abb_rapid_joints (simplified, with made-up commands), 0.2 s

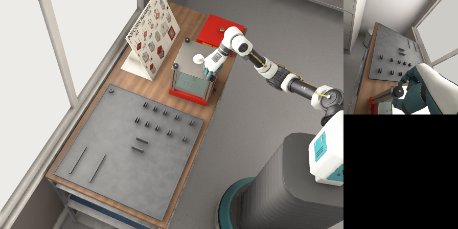R joints 40 43 98 72 -102 -30, 510 -370 236, 0 0 -100, 66 75 0, 17, tips 15 25 125, 16 68 126, 7 45 70, -10 42 62, -22 41 56. Torso joints 342. Base. Camera 656 686 1583, 1 -52 -86, -99 -14 8
MoveAbsJ [39.7,43.4,98.0,71.9,-102.3,-30.0], v10, fine, tool0;
g_MoveTo 16.5;
Set_thumb [14.8,24.7,124.6];
Set_index [16.0,68.0,125.6];
Set_middle [6.8,44.5,70.1];
Set_ring [-9.7,41.8,62.0];
Set_little [-21.8,40.6,56.1];
Set_torso [342.3];
Set_base [0.0,0.0,0.0];

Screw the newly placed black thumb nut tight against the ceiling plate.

g_MoveTo 13.0;
Set_thumb [0.8,28.7,124.5];
Set_index [28.0,65.0,125.6];
Set_middle [6.8,44.4,70.2];
Set_ring [-9.8,41.8,61.3];
Set_little [-21.6,40.6,56.2];
Set_base [0.1,0.0,0.0];
